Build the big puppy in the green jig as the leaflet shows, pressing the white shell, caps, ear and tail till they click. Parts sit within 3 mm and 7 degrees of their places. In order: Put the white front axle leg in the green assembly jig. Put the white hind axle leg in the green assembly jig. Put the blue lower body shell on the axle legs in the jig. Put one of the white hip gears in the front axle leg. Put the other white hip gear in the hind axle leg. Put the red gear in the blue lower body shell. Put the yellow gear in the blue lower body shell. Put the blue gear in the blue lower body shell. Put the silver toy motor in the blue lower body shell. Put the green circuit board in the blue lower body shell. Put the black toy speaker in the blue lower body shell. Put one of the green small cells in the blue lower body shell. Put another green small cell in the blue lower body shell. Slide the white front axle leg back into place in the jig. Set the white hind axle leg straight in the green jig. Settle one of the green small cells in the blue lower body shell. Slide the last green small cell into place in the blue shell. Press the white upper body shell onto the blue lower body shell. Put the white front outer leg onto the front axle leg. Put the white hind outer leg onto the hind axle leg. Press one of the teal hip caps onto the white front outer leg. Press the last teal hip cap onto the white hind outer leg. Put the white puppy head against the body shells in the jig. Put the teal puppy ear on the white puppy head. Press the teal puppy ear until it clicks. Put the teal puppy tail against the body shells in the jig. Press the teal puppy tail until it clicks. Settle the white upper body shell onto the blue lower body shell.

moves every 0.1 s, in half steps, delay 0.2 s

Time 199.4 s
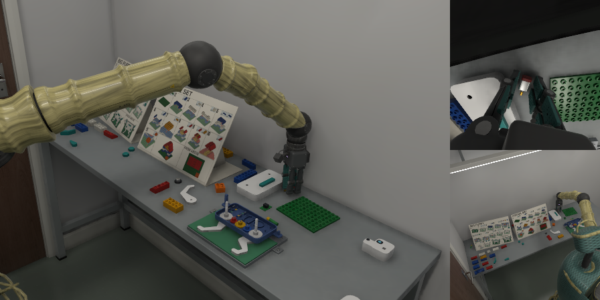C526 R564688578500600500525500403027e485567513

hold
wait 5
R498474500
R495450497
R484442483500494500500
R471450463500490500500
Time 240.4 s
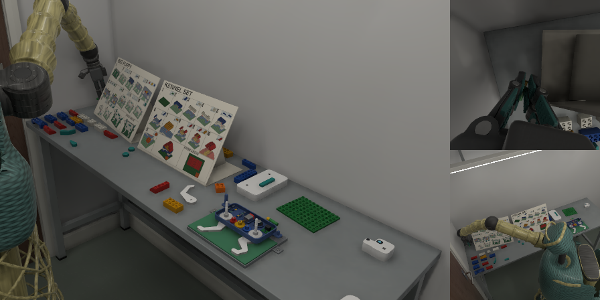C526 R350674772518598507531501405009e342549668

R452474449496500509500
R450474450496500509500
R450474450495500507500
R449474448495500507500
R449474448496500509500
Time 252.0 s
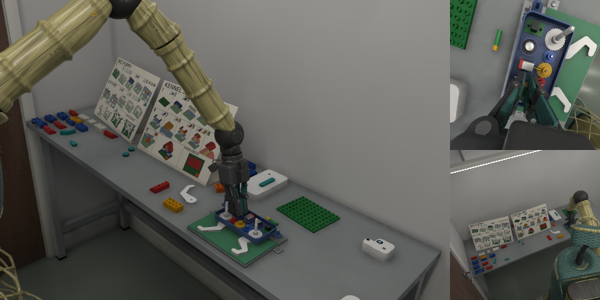C526 R516681531515598485428500431009e437528519

hold
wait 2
R500498500500500500510
R500498500500500500508
hold
R500500500
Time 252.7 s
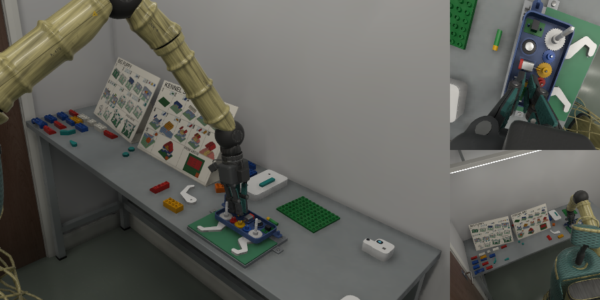C526 R516681531515598485428500431013e437528518

hold
hold
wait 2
R498474500
R500446500
R500426500
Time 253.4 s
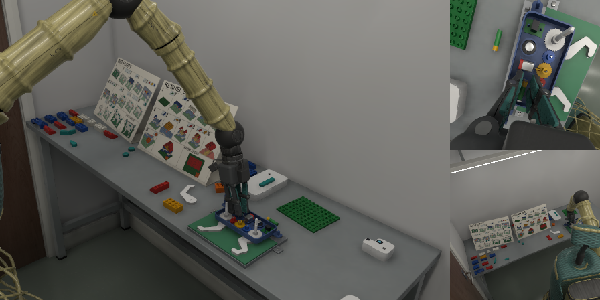C526 R516679531515598485428500431017e437526518

R504424499500500502511
R518446498503502503500
R532478497503504505526
R556508496508504508500
R575526496510504510521
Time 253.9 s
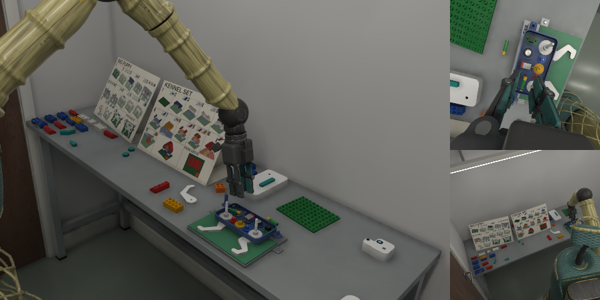C526 R518664530513598486427500432032e433518513

R585538493513506511500
R583540496515506511516e586570436
R573538496512506510500
R556536496510504508500
R534532498507502503500
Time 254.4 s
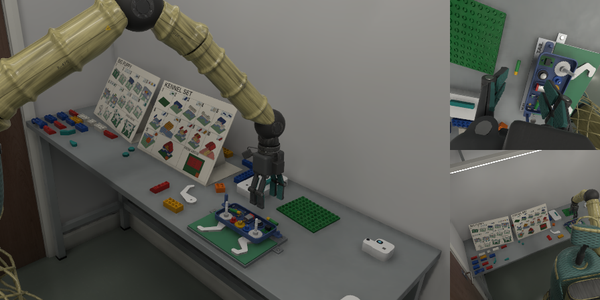C526 R539671529503600496424499435072e451531499

R516524500
R504512501
hold
hold
hold
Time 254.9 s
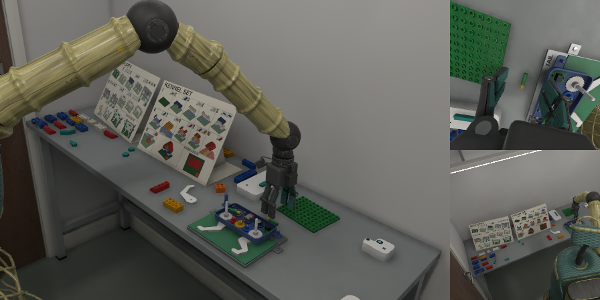C526 R546678529500600500423500437072e460542495

hold
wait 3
R493508506500500500475
R489516513500498500460
R489518513500498500460
R490518510500500500460
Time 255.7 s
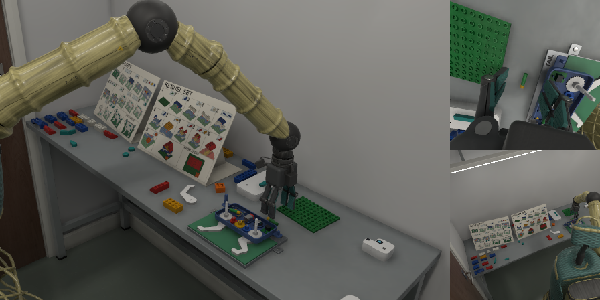C526 R546678529500600500423500437072e460542495

R492528508
R495538505500498500500
R495548505
R498544500502500500466
R500520498
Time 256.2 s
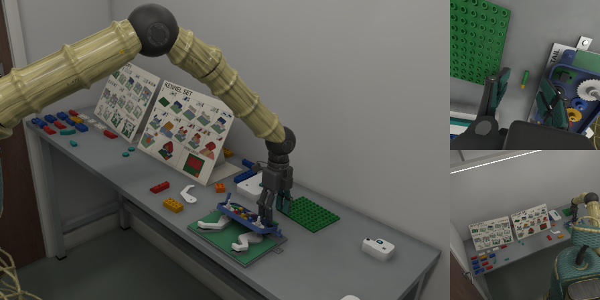C526 R543684531500600499424499435054e461546498

hold
hold
hold
R500500502500500500479
hold
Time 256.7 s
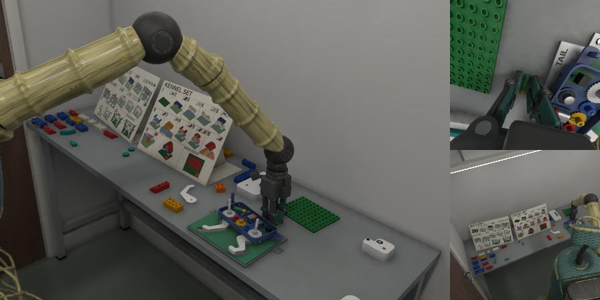C526 R543690532500600500424500435021e462549498

hold
R500500500
hold
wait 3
R500472500
R498446500
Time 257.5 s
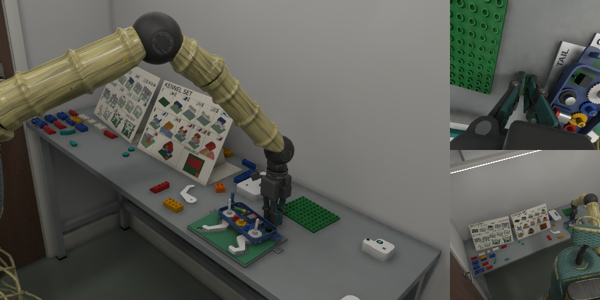C526 R543690532500600500424500435009e462549498

R490432502
R478438503
R461456507500498502500
R441474509500494502500
R423486513500494500500e466450504
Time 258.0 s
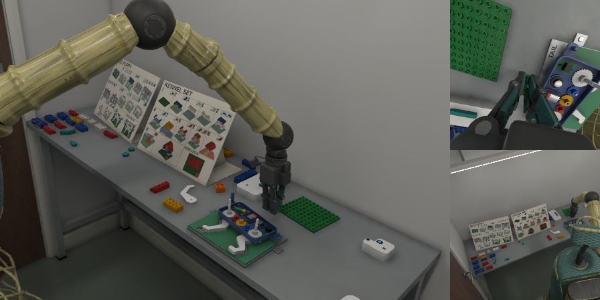C526 R541678532501600500424500435009e457539497

R415492515498494500500
R425500513498494502500
R445510510500494502500
R468518505
R482522502
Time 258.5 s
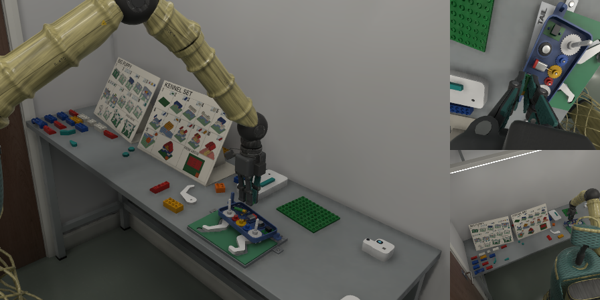C526 R522674535500600500427500431009e449527499

R492514502
hold
hold
hold
hold
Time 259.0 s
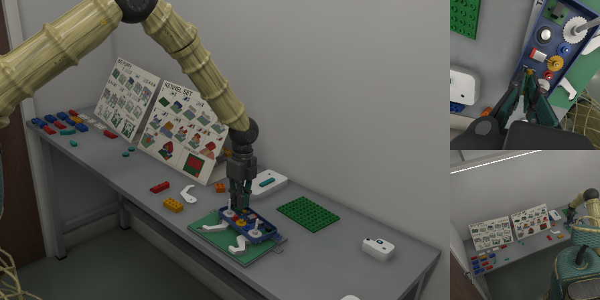C526 R517678536500600500429500430009e448527500

hold
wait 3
R504502509500492500500
R507502515500484500500
R507502515500484500500
R505500513500488500500
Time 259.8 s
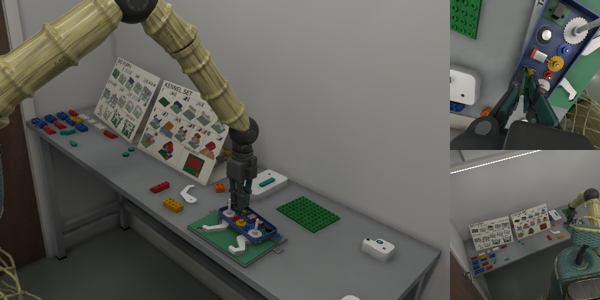C526 R517678537500600500430500428009e449528500

R502500508
hold
hold
hold
hold
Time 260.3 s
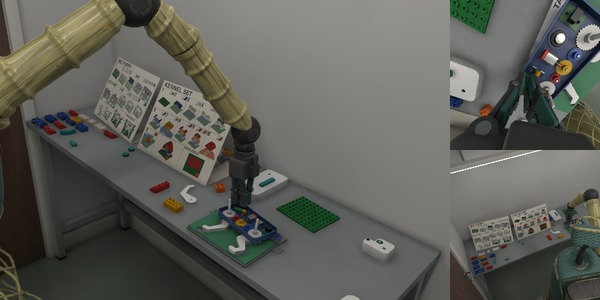C526 R519678539500600500437500423009e450529500

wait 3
R498500500500498500500
R498504500
R498508500
R500510500
R500510502
R500508500
R500500500
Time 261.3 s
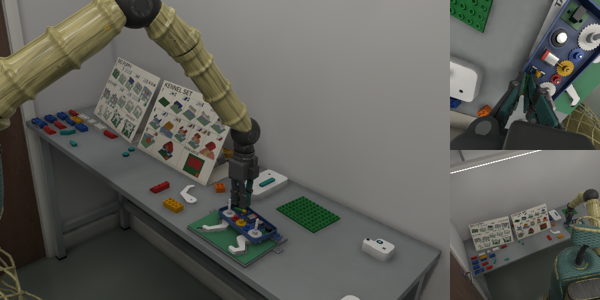C526 R519680539500600500437500422009e450530501

R500498498500500500500
hold
R498500500
hold
hold
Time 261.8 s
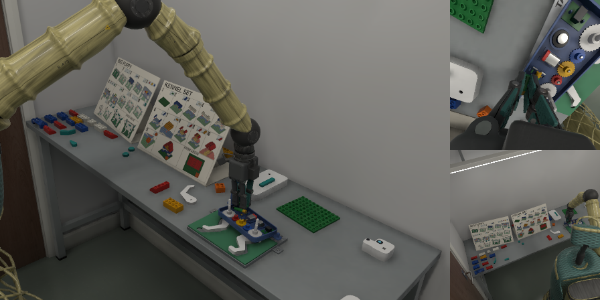C526 R519680539500600500438500422009e450530501

hold
R500500498500500500511
hold
hold
hold
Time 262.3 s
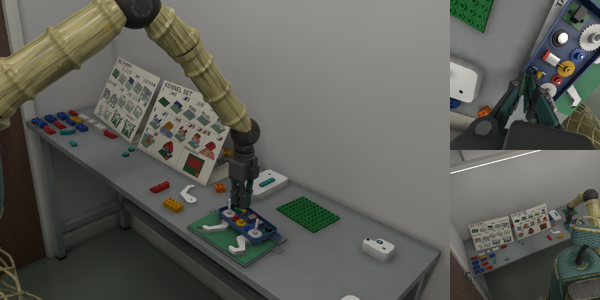C526 R519680539500600500438500422013e450530501

hold
hold
hold
hold
R500478500
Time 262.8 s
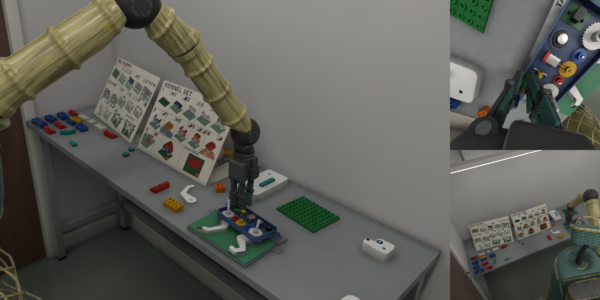C526 R519680539500600500438500422020e450530501

R500456500
R498446500
R498454498500500500514
R496468491
R492480483500502500536
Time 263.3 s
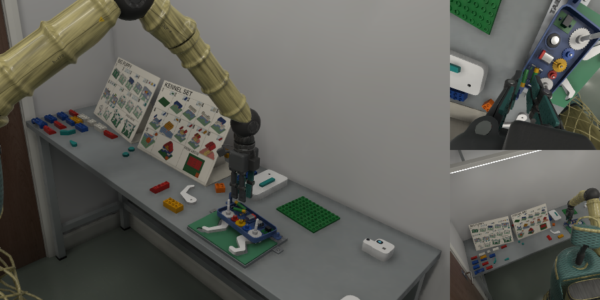C526 R518671539500600500438500422021e447525500

R484488475
R481492469500504500536
R480494466
R480498466498502502530
R483498469500502500500
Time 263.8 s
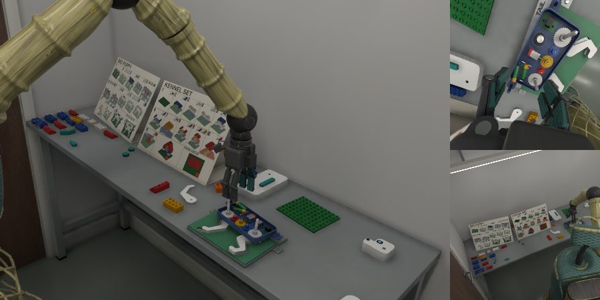C526 R515667533501600500436501423081e444519496

R486498474500504500500
R490498484
hold
hold
hold
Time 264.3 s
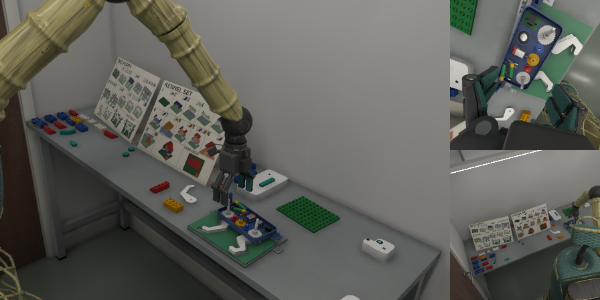C526 R512666526500600500434500425100e442516492

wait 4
R498500502500500500476
R498502502500500500460
R498504502500500500460
R498504502500500500460
R500508502
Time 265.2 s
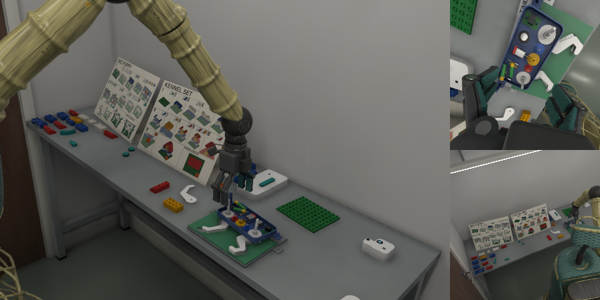C526 R512667527500600500434500425100e442516493

R500514502
R498528500500500500460
R500540500500500500460
R500538500500500500464
R500530500
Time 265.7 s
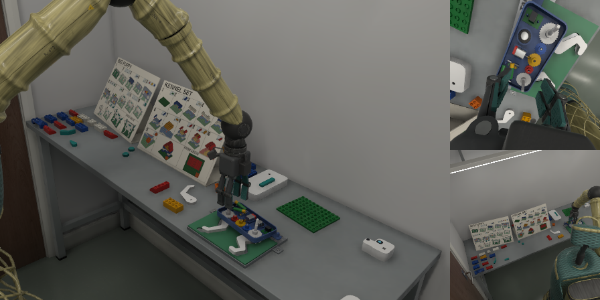C526 R511671527500600500434500425057e444518494

R498514500
hold
hold
R500500500500500500479
hold
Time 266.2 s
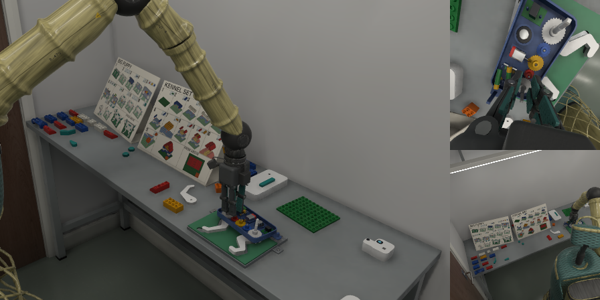C526 R511677527500600500434500425021e447522495

hold
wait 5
R500498500
hold
R498496498500506498500e499496496
R495496497500512498500e496494499
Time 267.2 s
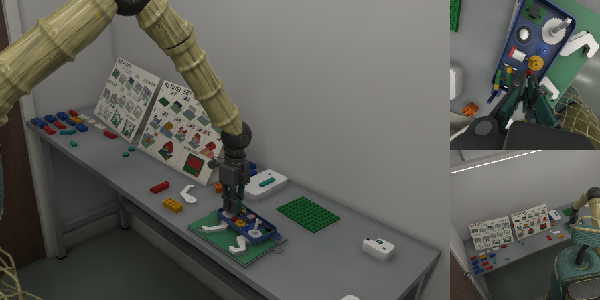C526 R511677527500600500434500425007e447522495

R493498495500514500500
R493498495500514500500
R492498494500514500500
R492498494500512500500
R497498497500508500500
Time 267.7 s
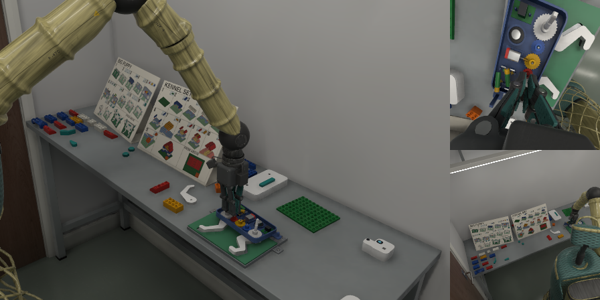C526 R510677526500600500426500432007e446521496

hold
hold
hold
hold
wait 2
R498498500
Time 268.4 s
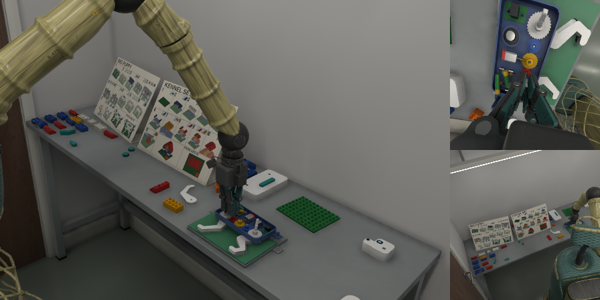C526 R510677525500600500423500436007e445521496

hold
R498500498
R498506500
R498510500
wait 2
R500500500
hold
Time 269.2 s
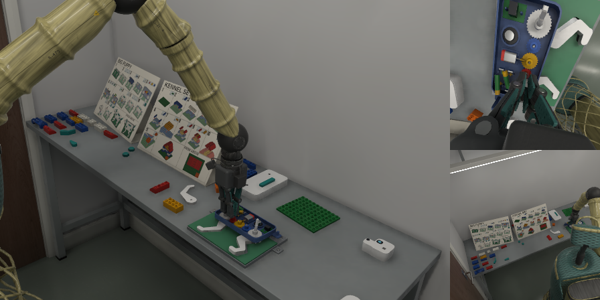C526 R509678525500600500423500436007e446522496

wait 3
R500500500500500500515
hold
hold
R498498500
hold
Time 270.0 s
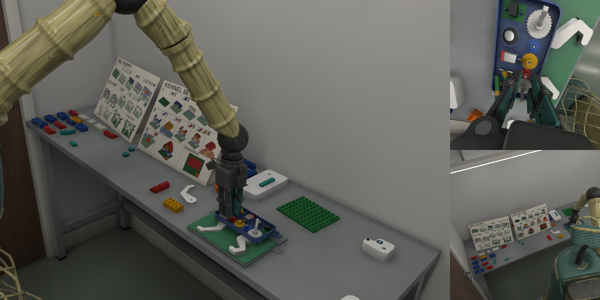C526 R509678525500600500423500436022e446522496

R500484500
R500464500
R500452500
R503454495500500500507
R518468482500498500500
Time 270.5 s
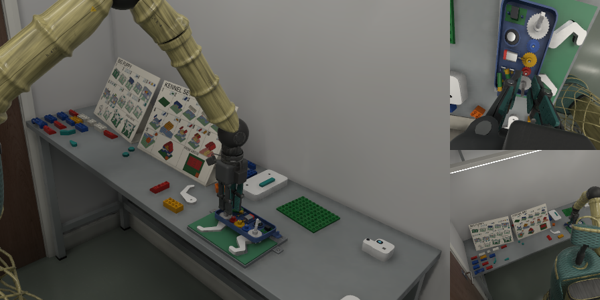C526 R509673525500600500423500436022e444519496

R536484461500496500512
R551494445500494500500
R560498437500494500505
R558500440500494500500
R548500448498494500500
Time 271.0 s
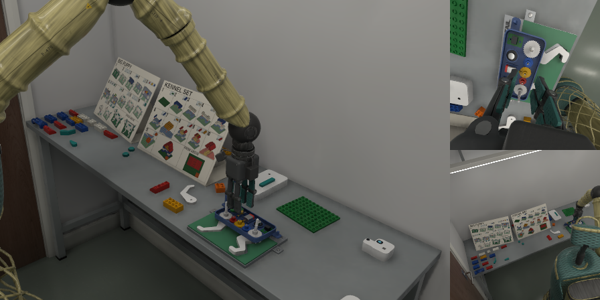C526 R520667514500600500426500433042e447517485

R538500459498496500503e521514465
R528498471500496500500e516510470
R516498482e509506484
Re503502495
hold
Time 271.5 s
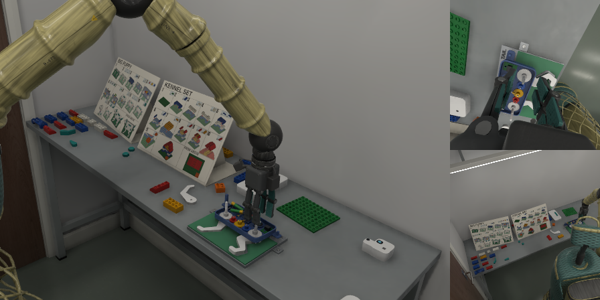C526 R530667504500600500428500430044e452521477

hold
hold
hold
R500500500
hold
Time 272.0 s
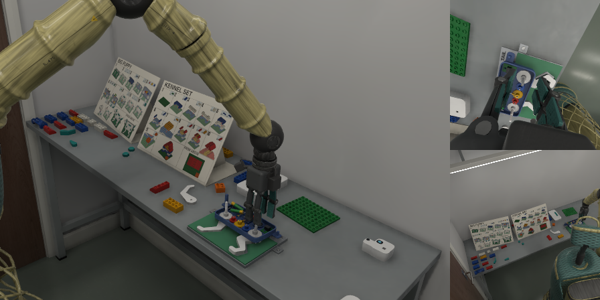C526 R530667503500600500428500430044e452521477

hold
R505508497504504509484
R509518496508508517479
R509532496505508515500
R502538500503504505497
R497536503
R495526503
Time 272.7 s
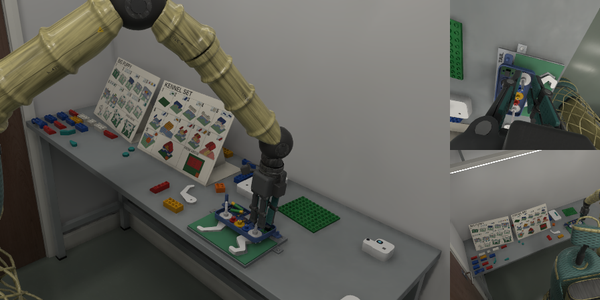C526 R532672502491599504425496434021e458528472

R496516501
hold
R500498500
R500496500500500500480
hold
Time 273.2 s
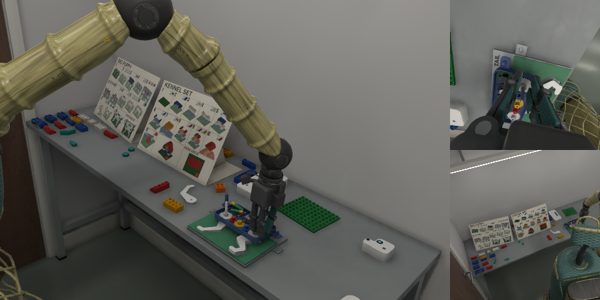C526 R531678503491600504425496434020e459530473

hold
hold
R498500500
hold
hold
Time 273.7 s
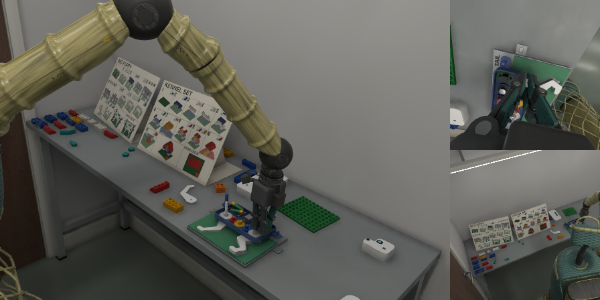C526 R531677503491600504425496434007e459530473

hold
R498500502498498498500
R498498502497498495500
R498498502496496493500
R498496502499496494500
R498496502499498494500
R498496502499498494500
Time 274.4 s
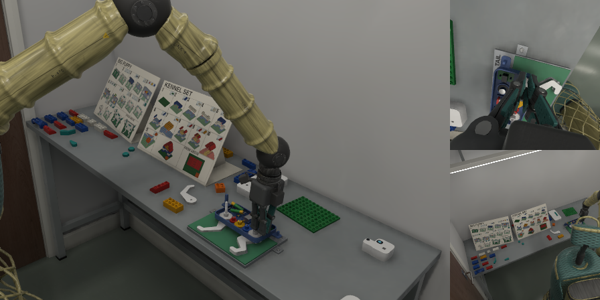C526 R531677503494600502426497432007e458529475

R498496502499496494500
R498496502499496494500
hold
hold
hold
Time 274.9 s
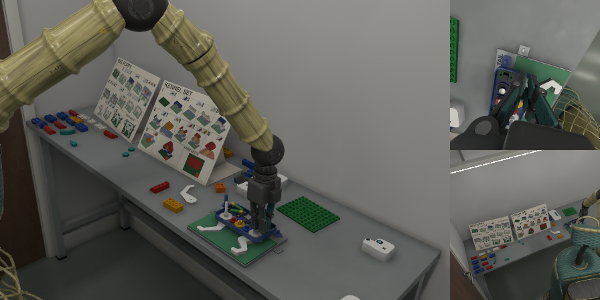C526 R531677503500600501428501430007e456527478

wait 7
R498498502
hold
hold
hold
hold
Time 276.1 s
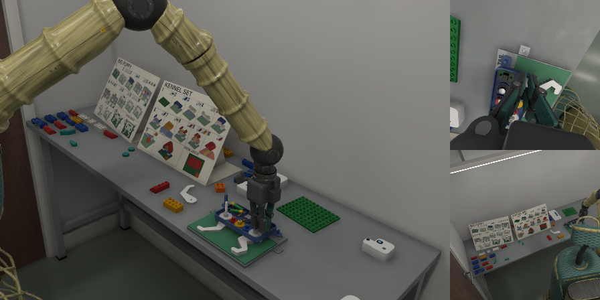C526 R531677504500600501428501430007e456527478

hold
R498500500
R498504500
R498508500
R500506500
R500500500
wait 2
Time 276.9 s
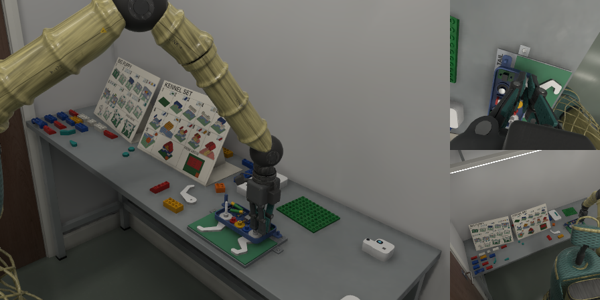C526 R531677504500600501428501430007e456527478

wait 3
R498500500498500500515
hold
hold
R500498500
hold
hold
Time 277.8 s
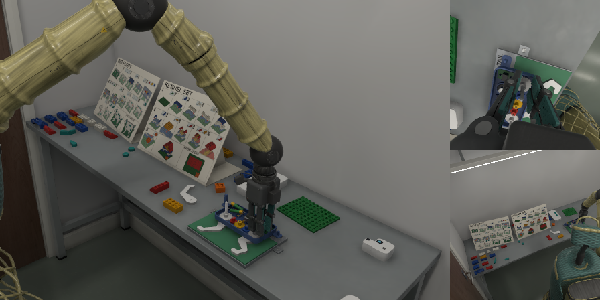C526 R531677503500600500428500430022e456527479

R500496502
R500476500
R498454502500500498504
R493454516
R487468536500500500511
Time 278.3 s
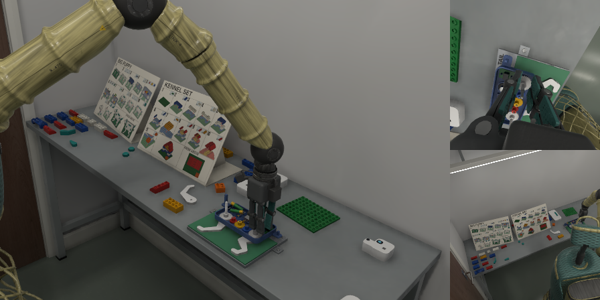C526 R531673504501600500428501430024e454524478

R480488564
R472504586500500500504
R468514587
R470518574
R475518553500500502500
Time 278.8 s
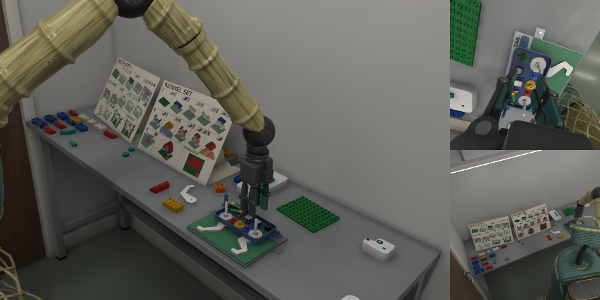C526 R526670519501600500429501430039e450522487

R483514535
R492508518
hold
hold
hold
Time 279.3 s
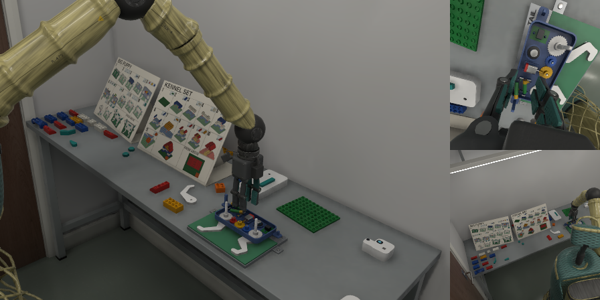C526 R521673530500600500429500430039e448525497

hold
hold
hold
R500500498492494494495
R502504498486486485489
R502504502484482483500e470498556
